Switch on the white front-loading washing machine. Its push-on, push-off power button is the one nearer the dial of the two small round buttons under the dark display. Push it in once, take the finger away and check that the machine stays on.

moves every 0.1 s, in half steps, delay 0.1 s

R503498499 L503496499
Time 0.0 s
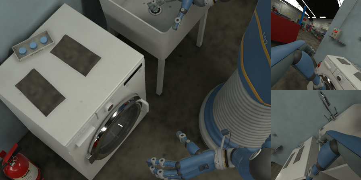C566 R516908536427532439438507578154t526483696i537667699m507668700r478668694e576825631 L513909364434550556570513570154t526517696i537333699m507332700r478331694e583785315

Lt511494502i500495498m500498500
Lt559458501i503476489m500486498r499494498
L502498501t591411479i506455473m500464493r498481493
R502496501 Lt577374447i508448462m501438473r494454477
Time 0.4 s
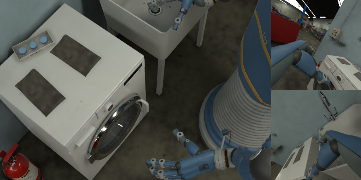C566 R516908536427532439438507578154t526483696i537667699m507668700r478668694e575825631 L513909364434550556570513571137t591474696i540309688m507313697r477323691e583785315

Lt513368427i506466471m501444468r494455474
Lt470408445m501468475r494465473
Lt471460477i502492491m500488488r497486487
Lt486490496i502494494m500499499r499495495
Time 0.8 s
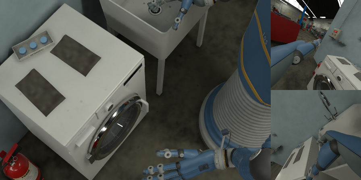C566 R516908536427532439438507578154t526483696i537667699m507668700r478668694e576825631 L513909364434550556570513571046t601340621i545280665m508257665r470273660e583786315

Lt493506511i503507506m500547531r501519516
Lt486519522i504521517m501635527r505592534
Lt474528525i503537525m501666458r510654490
Lt464528516i503526515m501614410r510632421
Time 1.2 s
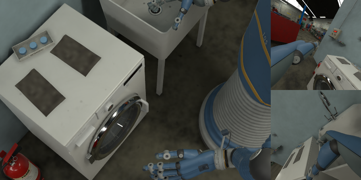C566 R516908536427532439438507578154t526483696i537667699m507668700r478668694e576825631 L513909364435550556570513570000t582358644i549307686m509400684r477378689e583785315

Lt473512505i502513506r505562407
Lt487504498i501503501
Lt498502500i500500499m500500489
Lt500502501i500498498m500498492r500500496
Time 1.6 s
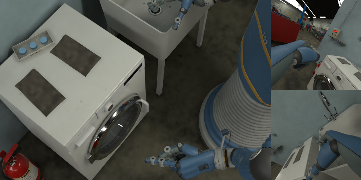C566 R516908536427532439438507578154t526483696i537667699m507668700r478668694e576825631 L513909364434550556570513570000t556373650i550327696m509437609r482440597e583785315

L503504514t499502500i500497498
L505516534500498500500t500502500
L506534562t500502500
L506548586498494499500i501495497
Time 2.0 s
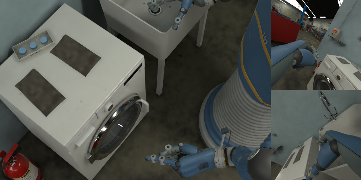C566 R516908536427532439438507578154t526483696i537667699m507668700r478668694e576825631 L513911368434551555569513571000t556376652i549330698m509436603r482440595e580789316

L505560606
L507566619498494499500
L508570625498494499500
L507570626498494499500
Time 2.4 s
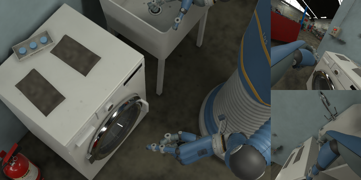C566 R516908536427532439438507578154t526483696i537667699m507668700r478668694e576825631 L513921385432552552567514573000t556377652i549331698m509436603r482440595e569805325

L506570628498496499500
L504570629498496499500
L501570629499496497500
L500568631
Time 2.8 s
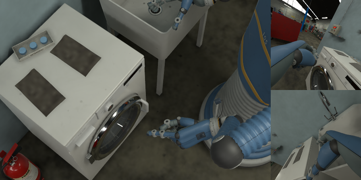C566 R516908536427532439438507578154t526483696i537667699m507668700r478668694e576825631 L513933405430553549564515575000t556377652i549331698m509436603r482440595e559824340

L498566630499496497500
L496566629
L492566629498496499500
L487564628
